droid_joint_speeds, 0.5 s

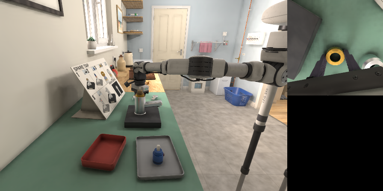R joints -19 96 101 68 80 82 -94, 858 -159 15, 1 0 -100, 73 -69 1, 47. Torso joints 670. Camera 766 718 383, 7 -94 -34, -100 -8 1

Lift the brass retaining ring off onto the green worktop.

[0.00, 0.02, -0.01, 0.01, -0.01, 0.02, 0.00, 0.40, 0.000]
